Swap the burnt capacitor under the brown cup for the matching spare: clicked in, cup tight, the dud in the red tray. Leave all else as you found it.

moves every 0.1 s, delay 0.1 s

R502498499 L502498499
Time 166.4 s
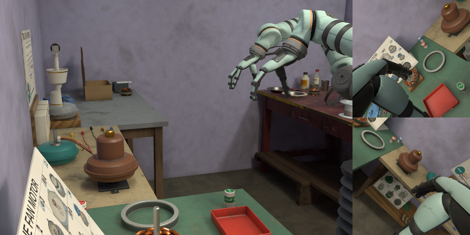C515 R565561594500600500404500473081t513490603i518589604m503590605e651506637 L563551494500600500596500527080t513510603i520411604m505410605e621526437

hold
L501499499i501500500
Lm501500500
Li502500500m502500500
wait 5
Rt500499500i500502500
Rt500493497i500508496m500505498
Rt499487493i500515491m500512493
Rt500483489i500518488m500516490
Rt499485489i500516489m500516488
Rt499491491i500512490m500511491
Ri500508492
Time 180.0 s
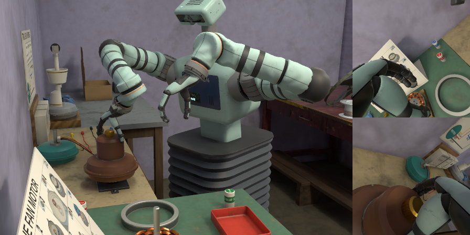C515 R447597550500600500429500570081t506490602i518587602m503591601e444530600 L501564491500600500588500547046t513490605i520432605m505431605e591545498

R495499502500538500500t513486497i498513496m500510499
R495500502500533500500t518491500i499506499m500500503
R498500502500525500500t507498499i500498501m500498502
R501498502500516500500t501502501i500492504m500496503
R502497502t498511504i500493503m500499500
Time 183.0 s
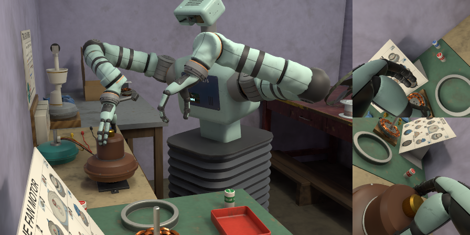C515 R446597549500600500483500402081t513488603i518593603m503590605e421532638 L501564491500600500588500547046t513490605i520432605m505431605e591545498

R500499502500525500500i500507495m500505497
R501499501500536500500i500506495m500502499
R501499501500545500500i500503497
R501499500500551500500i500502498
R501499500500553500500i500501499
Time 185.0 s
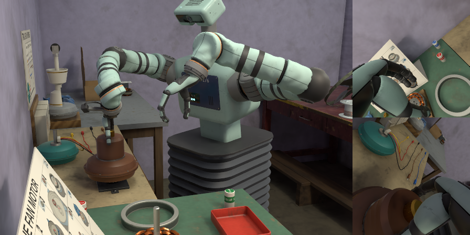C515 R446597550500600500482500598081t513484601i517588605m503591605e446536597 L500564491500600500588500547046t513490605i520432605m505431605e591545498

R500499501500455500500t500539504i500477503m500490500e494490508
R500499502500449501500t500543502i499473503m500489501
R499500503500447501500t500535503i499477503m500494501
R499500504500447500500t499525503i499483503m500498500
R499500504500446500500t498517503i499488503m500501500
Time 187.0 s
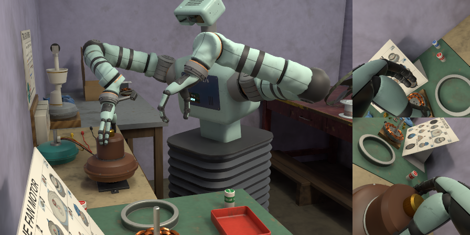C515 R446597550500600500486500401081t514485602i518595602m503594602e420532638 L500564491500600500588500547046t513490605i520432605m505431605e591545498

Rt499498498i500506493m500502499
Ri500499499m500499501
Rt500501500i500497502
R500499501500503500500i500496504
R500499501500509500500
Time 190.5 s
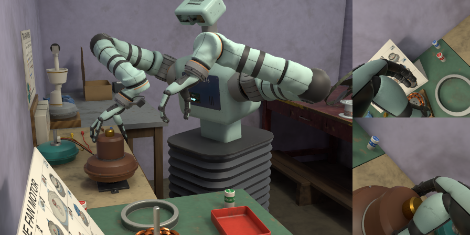C515 R447596549500600500407500462081t516488603i519589604m504589604e431525618 L501564491500600500588500547046t513490605i520432605m505431605e591545498

R499500504500448500500t496507502i498493502m500499500
R500499503499453500500t499516503i499485504m500496500
R501499502499462500500t500509502i499491503m500498500
R501500503500473500500t500499500i500499501m500501500
R501500503500487499500t501497499i500501500m500503500
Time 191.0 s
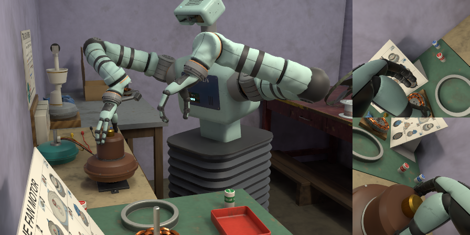C515 R446596549499600500472500404081t512490603i519591603m504588604e422530636 L500564491500600500588500547046t513490605i520432605m505431605e591545498

R501500503500502499500t500496498i501501499m500503499
R501499503500516500500t500497498i501502499m500504498
R501499503500529500500t500496498i500502499m500504498
R501499502500539500500t500494497i499505496m500505497
R501499501500547501500m500504498
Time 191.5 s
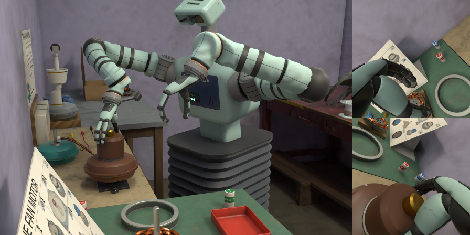C515 R446597550501600500458500409081t513486601i519595602m503593603e422530634 L500564491500600500588500547046t513490605i520432605m505431605e591545498

R501499500500552501500t500497498
R501498500500554501500i499501499
R501498501501554501500i499499501
R501498502501553500500e525503464
R501498502500553500500
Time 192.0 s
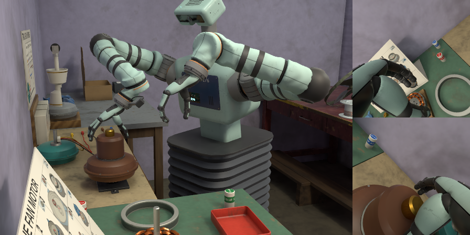C515 R446597549501600500400501495081t513481599i518598599m503597601e437526610 L501564491500600500588500547046t513490605i520432605m505431605e591545498

R501499502500553501500
R501499502501553501500e519516475
R501499502501553500500
R500499501500550500500
R500499501500545500500
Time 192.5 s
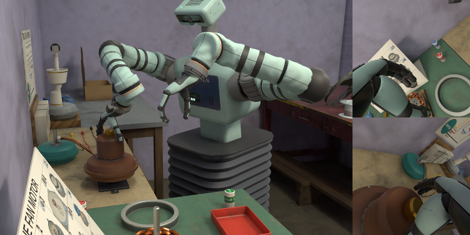C515 R446597550500600500444500583081t513481599i518597600m503597601e446533598 L500564491500600500588500547046t513490605i520432605m505431605e591545498

R500499502500536500500t500504503i500495503m500495503
R500498502500524500500t500510505
R500498502500514500500t500508504i500495503m500495503
R500498502t500505502i500494503m500495502
R500499503499501500500t501505502i500497501m500499500
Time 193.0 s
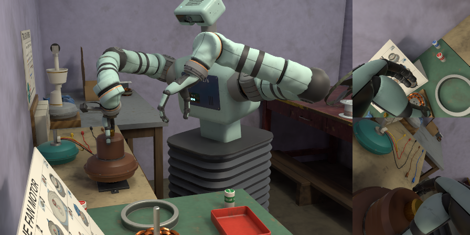C515 R446597549500600500492500600081t512486602i517593602m504593604e447537596 L500564491500600500588500547046t513490605i520432605m505431605e591545498

R500499503t501517504i500491502m500496500
Rt501531504i500483503m500492500
R500499503500496500500t502539503i500479503m500489501
R500500503500490500500t502535503i499482502m500493501
R500500503500481500500t501527504i499487502m500498501
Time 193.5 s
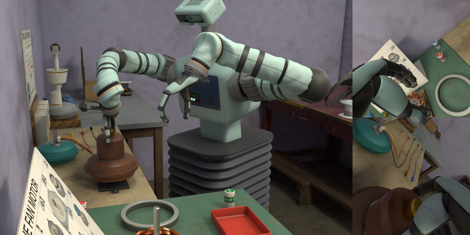C515 R446596549500600500491500600081t512488602i518587605m504586604e446536597 L501564491500600500588500547046t513490605i520432605m505431605e591545498

R500500503500469500500t500520504i499493501m500501500
R499500503500459500500t499514503i500497500m500502500e496491506
R499499504500452500500t499510502i500499500m500503499
R500499504501447500500t499508502i500501500
R500500504501446501500t498506501i500502499m500503499
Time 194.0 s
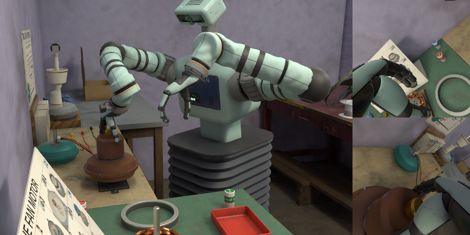C515 R446596549500600499434501575081t513487602i518587604m503588604e444531600 L501564491500600500588500547046t513490605i520432605m505431605e591545498

R499499504500446501500t497504501
R498500504500445500500t497503501i500501500m500502500e477496527
R498500503500445500500e474500532
R499499502500446500500t500508502i500497501m500499500
R500499501500446500500t501521504i499489503m500494501
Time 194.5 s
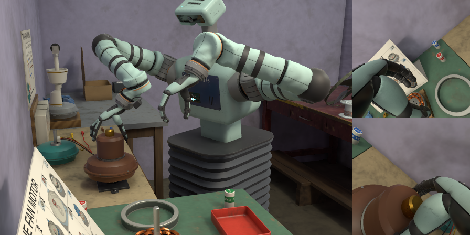C515 R446597550500600500402500482081t512487602i518590603m503592604e434525614 L501564491500600500588500547046t513490605i520432605m505431605e591545498

R500499501500445500500t501535503i499480503m500489501
R500499502499448500500t501538501i499477503m500489501
R500499502499453500500t501527503i500482504m500494501
R500499502499462500500t500513503i500490503m500497501
R501499501499474500500t501500500i500498501m500499500
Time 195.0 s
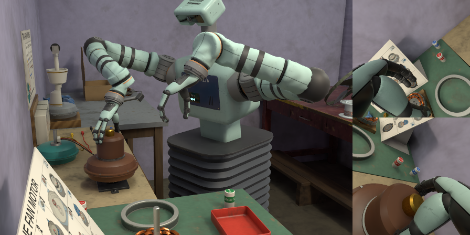C515 R446596550500600501467501406081t512493604i518591603m503589604e421530636 L500564491500600500588500547046t513490605i520432605m505431605e591545498

R502495501499487500500t500498500i500499500m501500500
R502485501499502500500t500498500i500500499m500501500
R502480500499516500500t500498499i500501499m500502500
R502488501499530500500t500496499i500504498m500504499
R501496501500540500500t501505501i500497502m500497501
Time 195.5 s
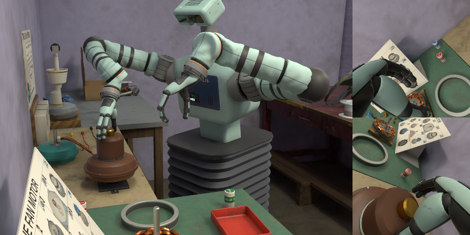C515 R446591549500600500465500406081t512489603i517592602m503591604e423526635 L500564491500600500588500547046t513490605i520432605m505431605e591545498

R501499500500548500500t501511502i500491504m500490501
R500499500500552501500t501515502i500489504m500489502
R500499501501553501500t500511501i500490502m500489501
R501499501501554501500t500508499i500491500m500488500
R501498502500554501500t500497499i500489500m500489500
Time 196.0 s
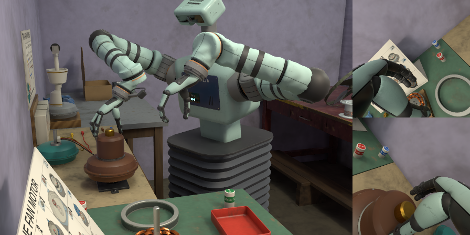C515 R446591549501600500407501464067t513502606i517583606m503581606e433521619 L500564491500600500588500547046t513490605i520432605m505431605e591545498

R501498502500553501500i500489500m500489500e524508467
R501499502501553500500t500502500i500490500m500502500
R501500502501553500500t500510500i500496500
R501500501500553500500t500509500i500496500
R500499501500550500500t500502500i500499500m500499500
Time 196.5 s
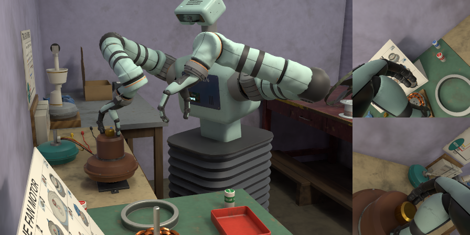C515 R447591549500600500429500570052t513507605i517568606m503574606e447526600 L500564491500600500588500547046t513490605i520432605m505431605e591545498

R500499502500545500500t500504499i500492499m500492499
R500499502500536500500t501515498i500486497m500488498
R500498502500524500500t502529494i500478495m501485498
R500498502500514500500t503536488i499475492m501483496
R501498502500506500500
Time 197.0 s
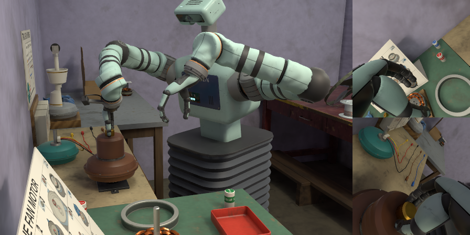C515 R447591549500600500487500599028t514520604i518557604m503563604e449531596 L500564491500600500588500547046t513490605i520432605m505431605e591545498

Rt504531487i499474490m500488497
Rm500490498
R501498503500497500500
R501499502500493500500t502531486e500503499
R501499502500488500500
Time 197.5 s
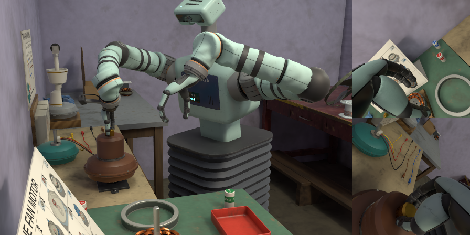C515 R446591549500600500492500600022t515521604i517555605m503555604e449531596 L500564491500600500588500547046t513490605i520432605m505431605e591544498

R501498502500484500500
R501497502499482500500t500530487i499477490m500493497
R501496502499481500500t500529488
R501496502500475500500t500528488
R500496503500462500500t502526490i492483493m501493498
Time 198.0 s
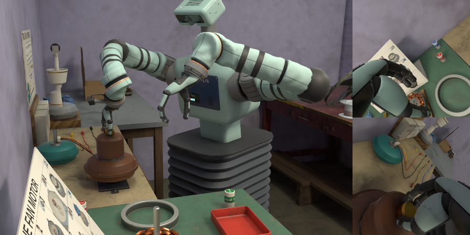C515 R447591549500600500465500594020t513521604i525551604m503556604e448529598 L500564491500600500588500547046t513490605i520432605m505431605e591545498

R500496503500453500500t505524491i490487494
R501496504500451500500t505522492i491488495m501493498e485488519
R501496504500450500500t505521493m501494498
R501496504500450499500
R502496504500450499500t499522492m501496498
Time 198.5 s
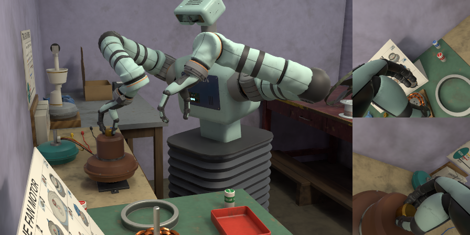C515 R446590548499600500407499536021t516520604i518553605m503555604e443522606 L500564491500600500588500547046t513490605i520432605m505431605e591544498

R502497504500450500500t497522492
R501497505500450500500t495521493e473504535
R500496505500450499500t494522492i500482492m500495498e471511538
R500496505500449499500t495524491i500481492
R500498503500449499500t498528489i500479491m500491497
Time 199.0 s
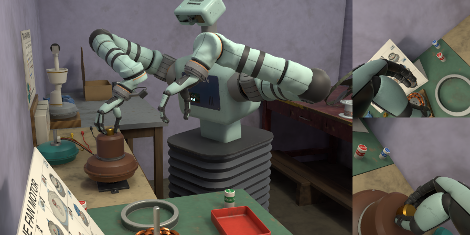C515 R447590549500600500417500445021t516521604i517553605m504556604e430522623 L501564491500600500588500547046t513490605i520432605m505431605e591545498

R500499501499455499500t501531487i499477490m500487496
R500499500499465500500t502532487i499477491m501486496
R500499500499477500500t503531487i500478491m501487496
R501497501500489499500t502529489i500481492m501489497
R501496502t502526491i500483493m501491497
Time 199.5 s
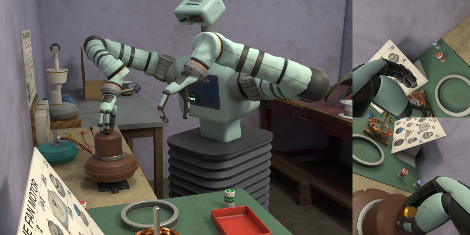C515 R447590549499600500475500403019t512521604i517550605m503555605e422527638 L500564491500600500588500547046t513490605i520432605m505431605e591545498

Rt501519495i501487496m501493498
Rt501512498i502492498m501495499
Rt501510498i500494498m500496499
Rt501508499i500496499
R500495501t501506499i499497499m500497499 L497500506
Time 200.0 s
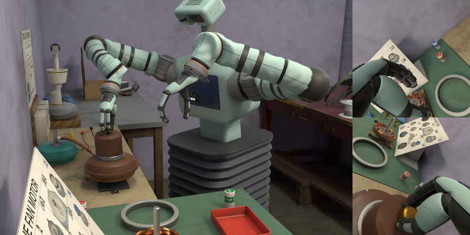C515 R447589549500600500478500403021t512519605i518550605m504555605e422527638 L500564491500600500588500547046t513490605i520432605m505431605e591545498

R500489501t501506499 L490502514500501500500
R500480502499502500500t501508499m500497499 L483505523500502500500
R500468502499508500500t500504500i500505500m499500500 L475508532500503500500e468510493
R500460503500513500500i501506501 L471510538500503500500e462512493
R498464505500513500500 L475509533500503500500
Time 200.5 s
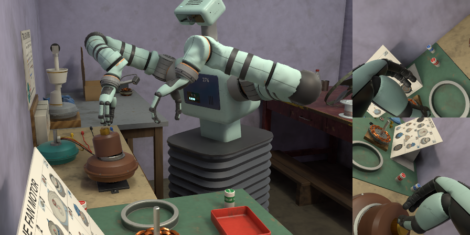C515 R447580549500600499472500404013t513525604i517548604m504553605e423523639 L493567501500600500590500545046t513490605i520432605m505431605e583547496

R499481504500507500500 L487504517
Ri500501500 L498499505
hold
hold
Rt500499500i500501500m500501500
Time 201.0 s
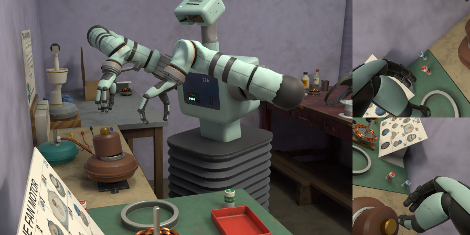C515 R446571550500600500461500408016t513525604i518553605m503554605e426518640 L486570509500600500591500542046t513490605i520432605m505431605e574549495

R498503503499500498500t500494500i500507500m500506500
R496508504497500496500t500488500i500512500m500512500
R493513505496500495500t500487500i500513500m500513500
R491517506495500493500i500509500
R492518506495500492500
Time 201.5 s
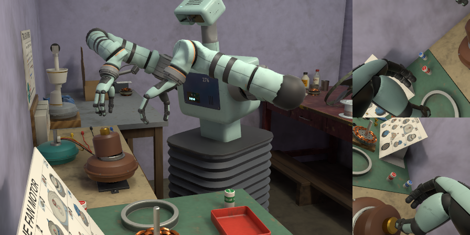C515 R444575551505600496461498408036t513516604i518564605m503564605e423521643 L487570509500600500591500542046t513490605i520432605m505431605e575549495

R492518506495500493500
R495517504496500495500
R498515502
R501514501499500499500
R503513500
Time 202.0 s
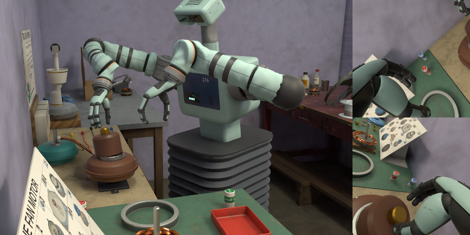C515 R441586553516598489461496408045t513511604i518568605m503568605e419531649 L486570509500600500591500542046t513490605i520432605m505431605e575549495

R503510500
R502507500
hold
R501500501
Rt500503500i500497500m500497500
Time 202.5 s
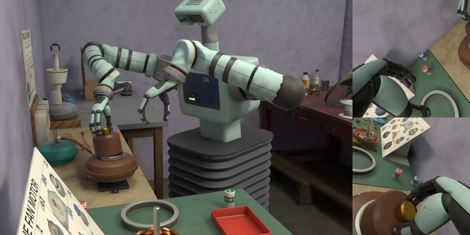C515 R442591552516598488461495408045t513511604i518568605m503568605e418534648 L486570509500600500591500542046t513490605i520432605m505431605e575549495

Rt500509500i500492500m500492500
Rt500512500i500488500m500488500
Rt500512500i500488500m500488500
Rt500504499i500497499m500499499
Rt501514496i499491497m501498498
